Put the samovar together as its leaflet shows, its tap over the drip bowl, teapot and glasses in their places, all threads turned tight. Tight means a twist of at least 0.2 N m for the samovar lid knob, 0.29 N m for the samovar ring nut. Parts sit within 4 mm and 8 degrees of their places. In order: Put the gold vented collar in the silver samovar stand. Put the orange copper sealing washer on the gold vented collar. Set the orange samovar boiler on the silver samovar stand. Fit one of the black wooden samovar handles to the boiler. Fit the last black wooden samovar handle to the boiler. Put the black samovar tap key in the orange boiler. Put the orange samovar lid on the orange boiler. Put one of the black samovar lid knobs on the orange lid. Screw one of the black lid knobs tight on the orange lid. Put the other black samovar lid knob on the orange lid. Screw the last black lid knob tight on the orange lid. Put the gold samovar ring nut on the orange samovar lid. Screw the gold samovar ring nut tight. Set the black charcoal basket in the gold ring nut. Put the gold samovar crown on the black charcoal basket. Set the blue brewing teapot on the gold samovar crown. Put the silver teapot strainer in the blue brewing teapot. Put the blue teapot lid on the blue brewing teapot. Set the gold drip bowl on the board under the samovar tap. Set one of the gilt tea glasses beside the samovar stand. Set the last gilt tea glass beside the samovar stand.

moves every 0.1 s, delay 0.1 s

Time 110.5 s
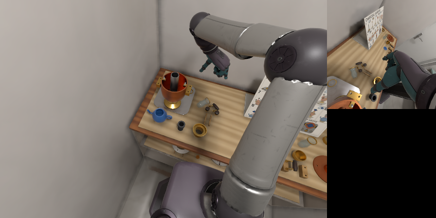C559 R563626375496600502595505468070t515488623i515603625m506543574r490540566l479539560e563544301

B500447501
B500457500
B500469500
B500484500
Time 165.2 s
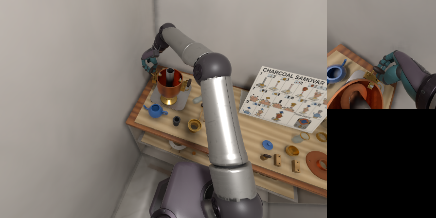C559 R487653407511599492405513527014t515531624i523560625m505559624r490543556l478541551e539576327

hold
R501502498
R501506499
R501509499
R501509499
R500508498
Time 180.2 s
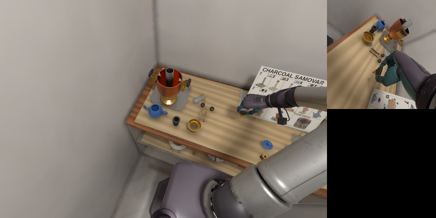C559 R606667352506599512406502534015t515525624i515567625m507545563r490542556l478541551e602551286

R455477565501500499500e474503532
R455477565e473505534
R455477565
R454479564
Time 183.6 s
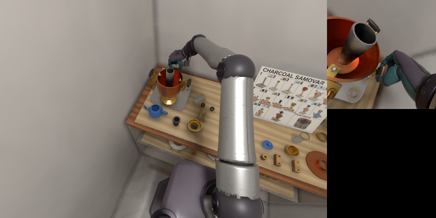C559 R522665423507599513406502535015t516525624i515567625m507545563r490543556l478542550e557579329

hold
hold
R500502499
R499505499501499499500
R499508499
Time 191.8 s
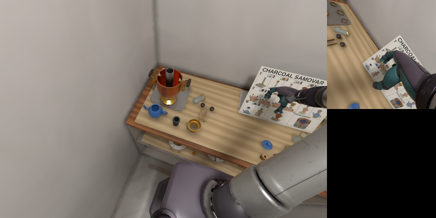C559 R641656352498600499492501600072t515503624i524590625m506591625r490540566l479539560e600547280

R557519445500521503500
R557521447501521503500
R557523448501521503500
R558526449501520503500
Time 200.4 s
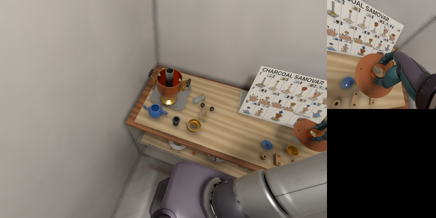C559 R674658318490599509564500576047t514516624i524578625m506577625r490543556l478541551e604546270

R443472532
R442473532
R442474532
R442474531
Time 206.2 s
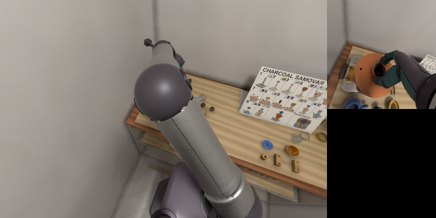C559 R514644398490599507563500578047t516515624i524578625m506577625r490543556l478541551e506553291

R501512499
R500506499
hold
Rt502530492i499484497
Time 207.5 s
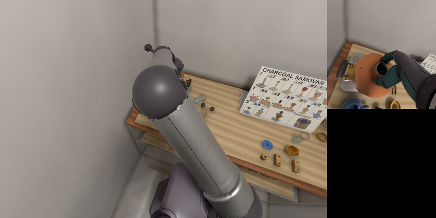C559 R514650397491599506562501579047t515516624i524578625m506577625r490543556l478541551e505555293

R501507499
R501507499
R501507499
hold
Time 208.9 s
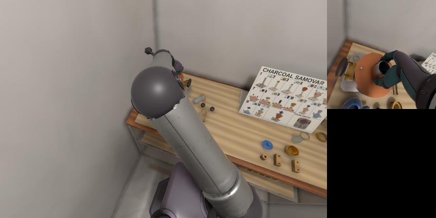C559 R514653397491599507562500579048t515515624i525579625m506578625r490543556l478541551e504557294

Rt500490500i500510500m500510500r500499502l500499501
Ri499511500m500511500r500497503l500498505
Rt500494500i499505500m500511500r500498506
Rt500499500i499499500m500508500r500499504
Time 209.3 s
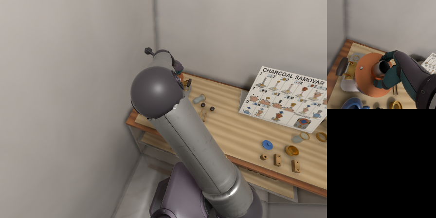C559 R514654397491599506562501579065t515506624i525588625m506585625r490542557l478540552e504557294

R501495499t500501500m500506500
R501488499m500503500r500500502l501500502
R501481499t500501500m500499500
R501478499m500495500r500500502
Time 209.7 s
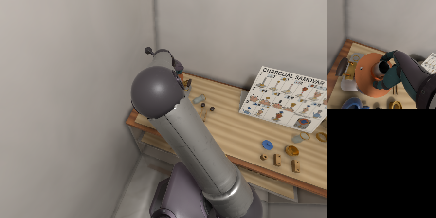C559 R514652397491599506562501579070t515505624i524587625m507594625r490541561l478539556e504557294

R500481499m500494500r500500502l500500502
R500488499r500500502
Rr500500502l500500502
Rr500500502
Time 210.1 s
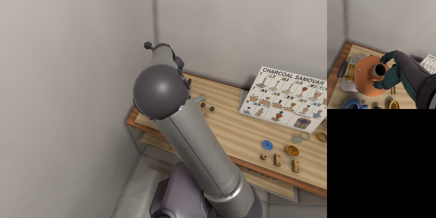C559 R514646397491599506562501579067t515506624i524587625m506588625r490541564l478539559e506554292

hold
hold
hold
R501499498
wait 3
R509493494500497500500t500513500i500489500m500488500
R520488490500494499500i500488500
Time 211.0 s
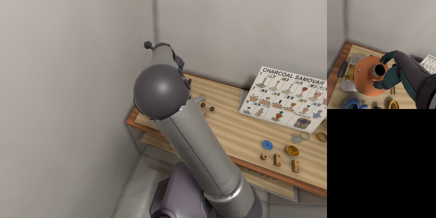C559 R514646397491599506562501579066t515506624i524587625m506587625r490541566l478539560e506554292

R538483486500489499500i500489500m500489500
R552485484499484499500t500506500i500498500m500498500r500500499
R563493484499478499500t500501500i500498500m500498500r500499500
R567503486499473498500t500506499i500495499m500496499r500500499l501500499e571474506
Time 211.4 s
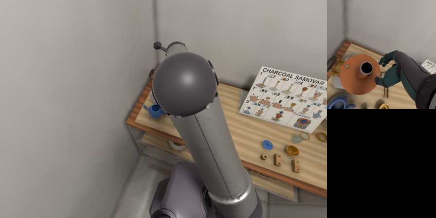C559 R527642393491600504550501586041t515519624i524576626m506576625r490541566l478539560e515546290

R562512488500472498500t500499500i500499500m500499500r500500501l501500500e571483510
R554518489500474498500t500499500e570491512
R546521489500476498500e572497512
R542523489500476497500e576502511
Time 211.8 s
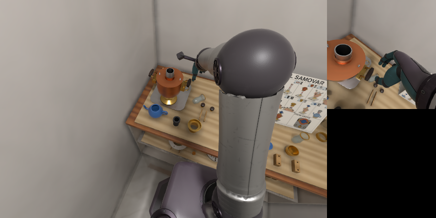C559 R546646390493600501522501598039t515520624i524574625m506574625r490540566l479539560e538539293

R540527489501476498500e580508510
R539530488501475498500e583514509
R539534487501474498500e587522507
R542541484501471498500e594533504
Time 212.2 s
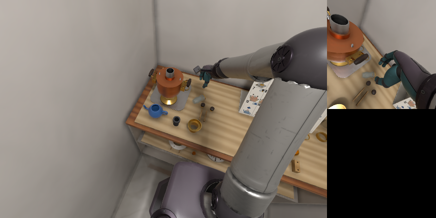C559 R560656387496600499494501600040t515519624i524575626m507575625r490540566l479539560e563541297

R544549481501469498500e599546500
R545557478502469498500e596556497
R541561478502472499500e585562495
R533561480502477499500
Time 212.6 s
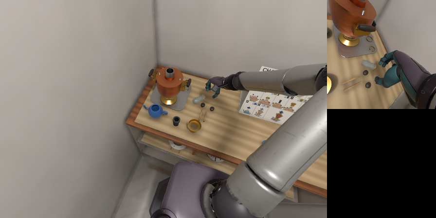C559 R574673381499600499460501592040t515519624i524575626m507575625r490540566l479539560e594554298

R523558484501484499500
R513549490
R507537494
R502521497500499500500
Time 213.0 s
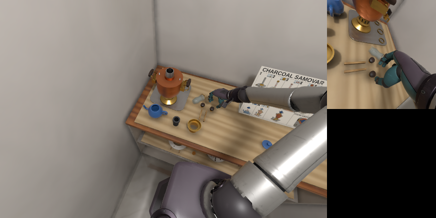C559 R582692376500600500444500583040t515519624i524575626m507575625r490540566l479539560e612572298

R501509498
hold
hold
hold
hold
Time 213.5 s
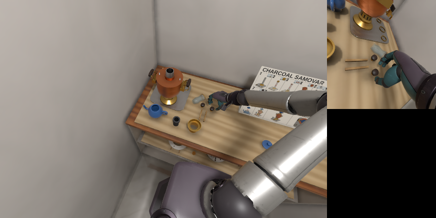C559 R582696376500600500444500583040t515519624i524575626m507575625r490540566l479539560e615577299

hold
hold
hold
R499499500
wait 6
R500505499
R500510499
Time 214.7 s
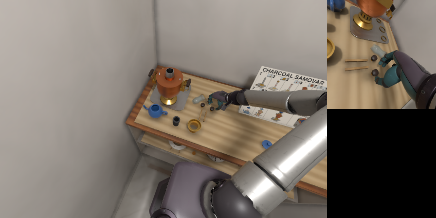C559 R582696376500600500444500583040t515519624i524575626m507575625r490540566l479539560e615577299

R500516499
R500519499
R500518500
R500515500
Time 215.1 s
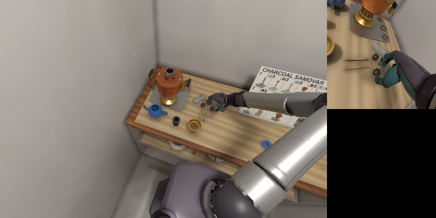C559 R582700376500600500444500583040t515519624i524575626m507575625r490540566l479539560e616581300

R500509499
R500505499
R500501499
hold
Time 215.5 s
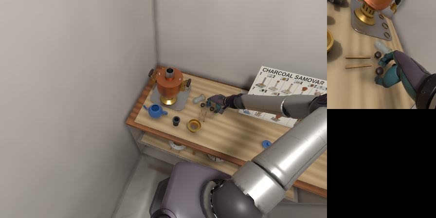C559 R582704376500600500444500583040t515519624i524575626m507575625r490540566l479539560e617585301

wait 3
Rt500504500i500494500m500496500
hold
Rt500504500m500496500
Rt500504500i500494499m500496500
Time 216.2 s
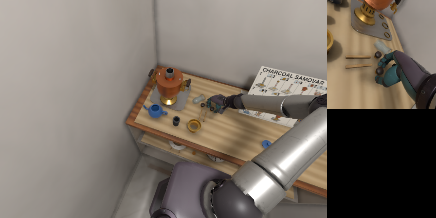C559 R582704376500600500444500583033t515522624i524570626m506571625r490540566l479539560e617585301

Ri500494500m500496500
Rt500503500m500496500
Rt500504500i500496500m500496500
Ri500494500m500496500
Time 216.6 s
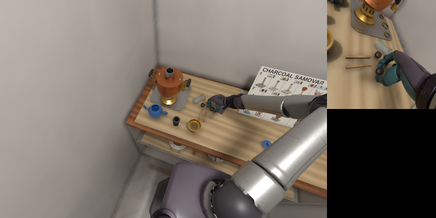C559 R582704376500600500444500583025t515525624i524564626m506567625r490540566l479539560e617585301

Rt500499500i500499499m500496500
Rm500496500
Ri500501499m500495500
Rt500505499i500498500m500499500
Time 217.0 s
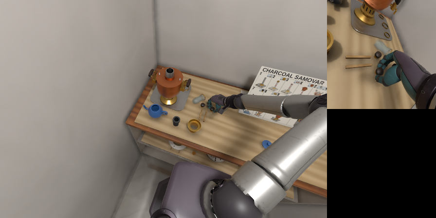C559 R582704376500600500444500583023t515524624i524563625m506563625r490540566l479539560e617585301

Rt501514497i499494499m500497498r500500497l500500498
Rt501515497i499493499
R500497499t501511498r500500497l501500497
R500492499t501512497i499493498m499494498r500500497l501500497
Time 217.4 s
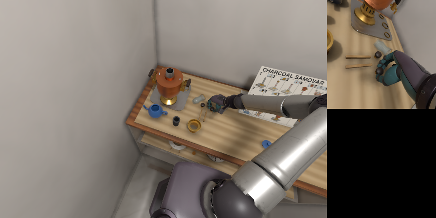C559 R582704376500600500444500583020t515527624i524563626m507563625r490540564l479539558e617585301

R500488499t501513496i498491497m499493497r500500497
R500485499r500500497l500500498
R500487499t502515496i498491497m500493497r500500497l500500498
Rl500500498
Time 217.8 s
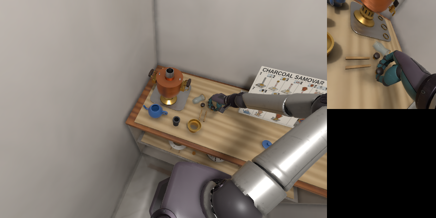C559 R582701376500600500444500583020t515527624i524562625m506562624r490540561l479539555e616582300

Rm500494498r500501497l500501498
R500498500
hold
Rr499501498l500501498
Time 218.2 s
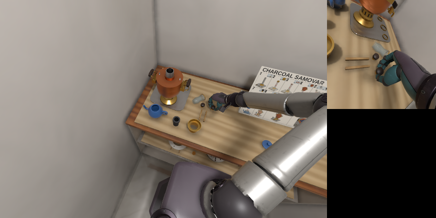C559 R582699376500600500444500583020t515527624i524562625m506562625r490541558l479540553e616581300

hold
hold
R496490499r500502499l500501499
R492479499
R486463499500501500500
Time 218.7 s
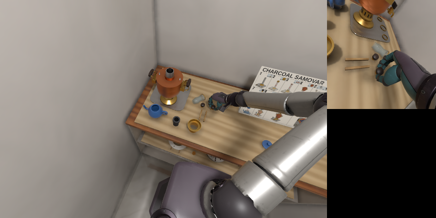C559 R582698376500600500444500583020t515527624i524562625m506562625r490542556l478542551e615580300

R480452500500502501500
R474442503500504501500
R469437506500504501500
R465435509499505501500
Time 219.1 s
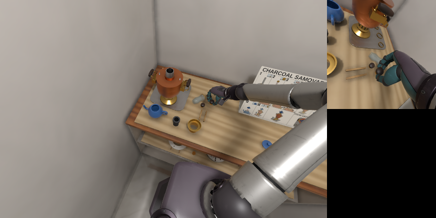C559 R575682377499600500447500585020t515527624i524562625m506562625r490543556l478542550e609568298

R462436511499505501500t501516496i499490497m500493497
R460437513499506501500t501515497m500494498
R458438513499506501500
R455440514499506501500t502515496i498491497
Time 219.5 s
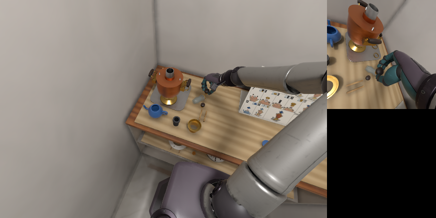C559 R562661381498600499452500588019t514527624i524561625m506562625r490543556l478542550e593551295

R452444515500505501500
R447452518500505501500
R443463520500504501500
R443482521500504501500
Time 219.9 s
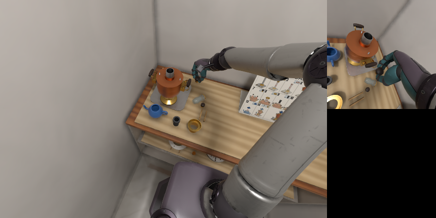C559 R546643386497600499458500591019t514527624i524561625m506562625r490543556l478542550e574540292

R449499520500503500500
R462514515500502500500
R476518510
R488515504
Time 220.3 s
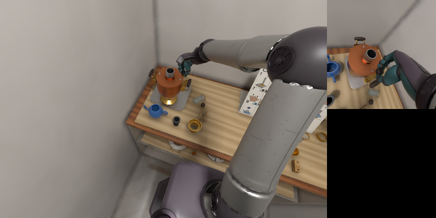C559 R530643393497600498460500592019t514527624i524562625m506562625r490543556l478542550e561541297

hold
hold
hold
hold
hold
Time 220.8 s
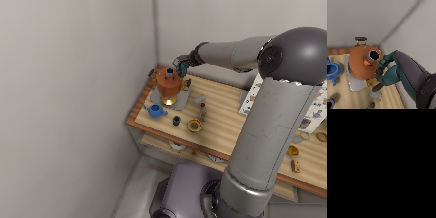C559 R527646393497600499461500592019t514527624i524562625m506562625r490543556l478542550e559543300

hold
hold
hold
R502499498t504515496
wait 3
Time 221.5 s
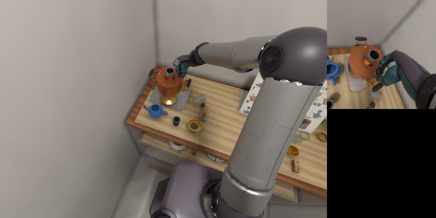C559 R528646393497600499461500592020t515527624i524562625m506562625r490543556l478542550e560543300

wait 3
Rt501515496
hold
hold
R500501499499500500500
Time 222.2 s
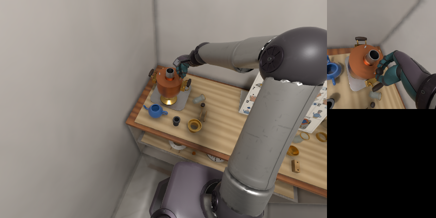C559 R528646393497600499461500592019t515527624i524562625m506562625r490543556l478542550e560542300

R500504500498500500500
R500506500
R501507500
R501507499499500500500
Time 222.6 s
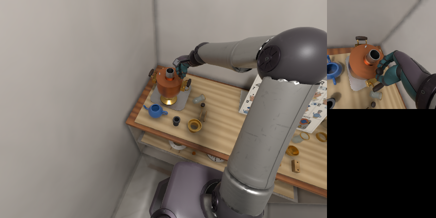C559 R527647393497600497460502592019t515527624i524562625m506562625r490543556l478542550e559543301

R501506498
R501504498
hold
Rt501516496i498490497
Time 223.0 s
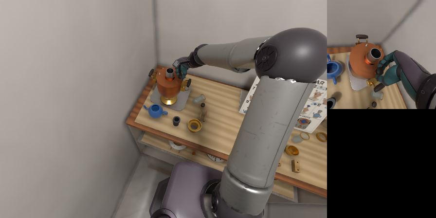C559 R527650393497600496460503592019t515527624i524562625m506562625r490543556l478542550e559544302

Rt501515496
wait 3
R501500498500515500500
R501500498500530500500
R500500498500542500500t502517495m500493497e423494486
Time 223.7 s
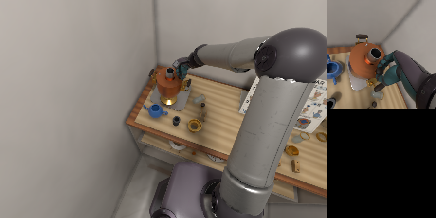C559 R528650393497600496464503593019t514527624i524562625m506562625r490543556l478542550e558544302

R501499498500546500500t503519494i499489496m500492497e418501485
R502499498500547500500t504521494i498488496m499491497e418509485
R502500498500551499500
R502499498501555499500
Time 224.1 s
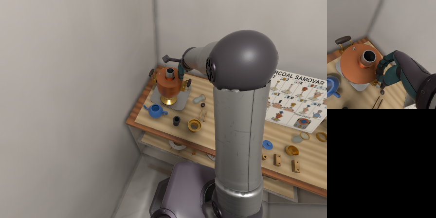C559 R528650393494600497512504599019t514527624i524561625m507562625r490543556l478542550e534543297

R501498498501559498500e416542491
R500498498501561499500
R500498498501562499500
R501498498501560499500
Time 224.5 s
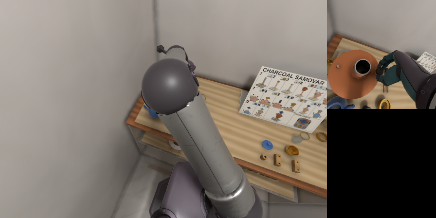C559 R529650393494600501570504571019t514527624i524561625m505561625r490543556l478542550e507554294

R500498498500545499500
R500499498500526499500
hold
hold
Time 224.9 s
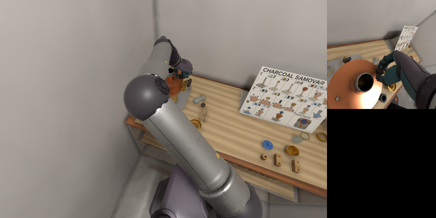C559 R529650393496600504597503524019t514527624i523561625m505561625r490543556l478542550e498567298

Rt502517496i499490497m500495498
Rt502515496i499491497
Rt501509498i499495498m500497499
Rt500502500i499499500m500499500
R501498499499492499500t500499500i499502500m500502500
R499498499497474497500t500497500i500504500m500504500
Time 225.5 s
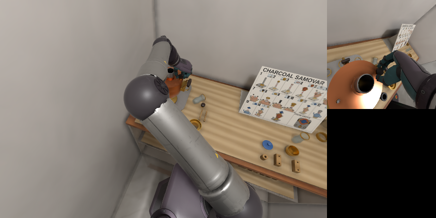C559 R528650393496600504598503521020t514526625i524561625m505561625r490543556l478542550e497568298

R498498499497457496500t500496500i500505500m500505500
R499499498498445496500
R500499498499441498500t501500500i500504500m500504500r500498502l500499502
R500500498500440499500t501502500r500499504l500499503
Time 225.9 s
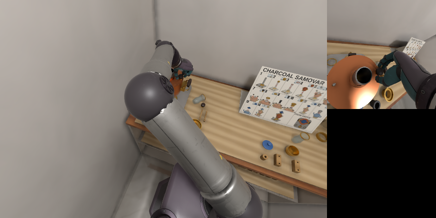C559 R528649393499600500582501557029t514522625i523566626m505566625r490543556l478542550e501560294

R500500498501441500500m501502500r500498507l501498506
R500499498501446501500r500499506l501499503
R500497498501450501500t500501500r500499503e584473511
R500496499501454501500r500500502l500500502
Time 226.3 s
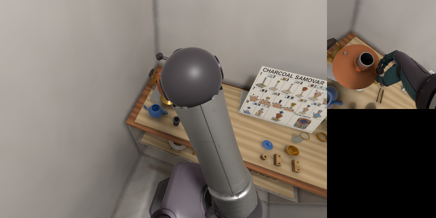C559 R528650393500600499528501596030t515524625i523569625m506569625r490541562l479540555e521546295

R500496499502455501500r500500502e584493514
R500496500502457501500e581501514
R500495500502468501500r500500502l500500502e560504510
R500496500501482502500e536504506
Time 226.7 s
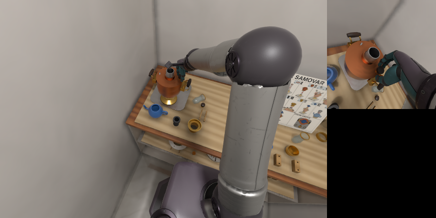C559 R528650393501600499476501597029t515524625i523569625m506569625r490541564l478540557e548542299

hold
R500498499500498501500
Rl501499501
hold
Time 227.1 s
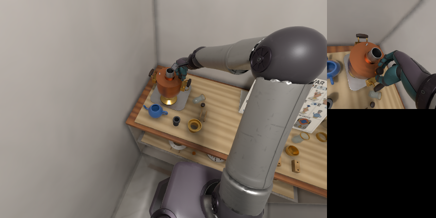C559 R527649393500600500461500592029t515524625i523569625m506569625r490541565l478540559e556543301

Rt500507500i500495500m500495500
hold
Ri500495500m500495500
R501499499500501500500t500501500i500499500m500494500
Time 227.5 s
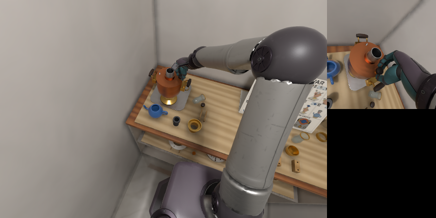C559 R528649393500600500461500592022t515528625i524565626m506565626r490541566l479539560e557543301

Rt501509498i500496499m500496499
R500500498500501500500t502517495i499492498m500493497r500500497l500500498
R501500498500506500500t503525491i498489496m499491495
R500500498500519500500m499490495l501500497e468496495
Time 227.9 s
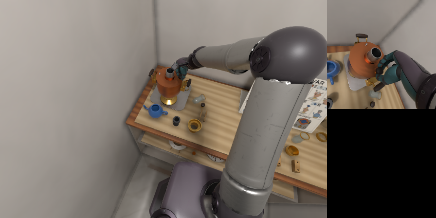C559 R528649393500600500462500592020t515529625i524564626m507564626r490541564l479539559e556543301

R500500498500531500500t502524492i498489496m499489495r500500497l501501497
R500500499500539500500i499488497e424501487
R500500499500543500500r500500497l500500498e417508486
R501500499500545500500r500500497l500500498e417517486
